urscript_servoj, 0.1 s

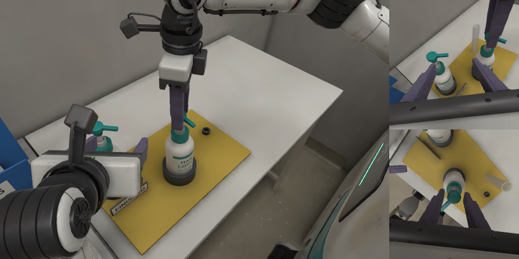R joints 107 0 -90 66 -74 97 33, 481 46 233, 0 0 -100, 55 -83 0, 44. L joints 30 30 6 125 69 -98 170, 495 193 248, 56 -59 -57, -73 -69 0, 83. Torso joints 337. Base. Camera 196 332 627, 44 -52 -73, -73 -68 5
servoj([1.8687, -0.0039, -1.5752, 1.1500, -1.2979, 1.6873, 0.5809]) # right
rq_move(167) # right
servoj([0.5272, 0.5296, 0.1091, 2.1744, 1.1964, -1.7022, 2.9638]) # left
rq_move(89) # left
set_torso([0.337])
set_base([0.000, 0.000, 0.0000])

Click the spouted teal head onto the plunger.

servoj([1.8706, -0.0016, -1.5724, 1.1512, -1.2965, 1.6875, 0.5809]) # right
rq_move(165) # right
